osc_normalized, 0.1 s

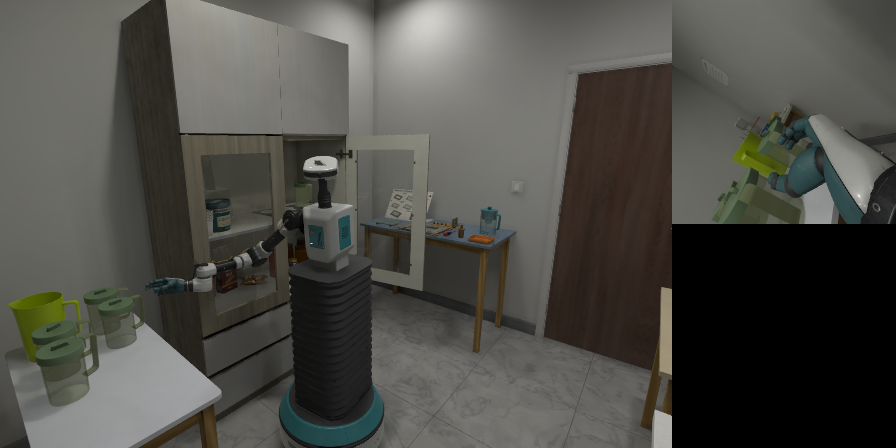R 592 -545 939, 99 10 9, 10 -100 0, 44, tips 15 17 124, 24 77 125, 6 76 125, -10 40 66, -21 39 59. Base. Camera 1295 974 1558, -79 -57 -23, -58 81 -1

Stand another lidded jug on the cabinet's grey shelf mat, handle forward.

[0.009, 0.008, -0.001, 0.000, 0.000, 0.000, 0.08, 0.000, 0.000, 0.000, 0.000, 0.000, 0.000, 0.000, 0.000, 0.000, 0.000, 0.000, 0.000, 0.000, 0.000, 0.000, 0.000, 0.000, 0.000]
